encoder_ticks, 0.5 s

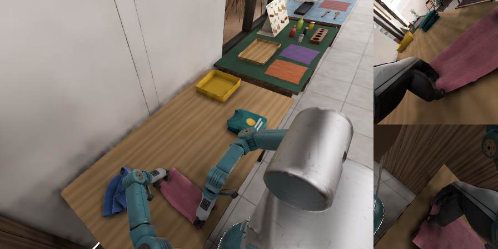R joints 59 12 -82 111 50 -65 3, 305 108 820, 0 0 -100, 0 100 0, 39, tips 15 22 124, 21 75 125, 4 75 125. L joints 71 24 -67 61 96 -68 -65, 567 105 819, 0 0 -100, 0 100 0, 34, tips 16 -25 123, 21 -74 125, 4 -75 125. Torso joints 268. Base. Camera 167 311 1719, 45 -49 -75, -78 -62 -7
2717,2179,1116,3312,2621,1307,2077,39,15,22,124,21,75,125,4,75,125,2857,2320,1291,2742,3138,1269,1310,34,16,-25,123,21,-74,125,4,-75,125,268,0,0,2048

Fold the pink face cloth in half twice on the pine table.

2717,2176,1116,3308,2621,1308,2077,11,16,37,122,21,63,124,4,66,124,2857,2322,1291,2741,3136,1268,1309,11,16,-37,122,21,-62,124,4,-67,124,268,0,0,2048
